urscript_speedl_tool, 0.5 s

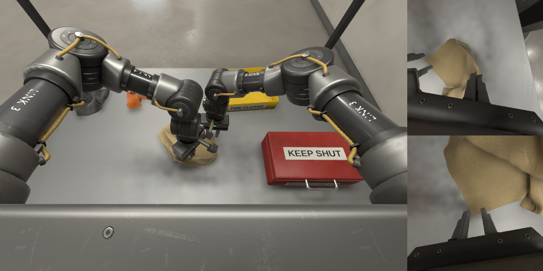R 38 702 396, -3 100 0, -100 -3 6, 27. L -47 637 273, 0 100 0, -64 0 -77, 2. Base. Head 0 61. Camera 733, 0 87 48, 100 0 0

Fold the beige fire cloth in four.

speedl(in_tool([-0.002, -0.003, 0.033, 0.00, 0.00, 0.00]), a=5) # right
rq_move(192) # right
speedl(in_tool([0.000, 0.000, 0.000, 0.00, 0.00, 0.00]), a=5) # left
rq_move(245) # left
set_base([0.000, 0.000, 0.000])
set_head([0.00, 0.00])
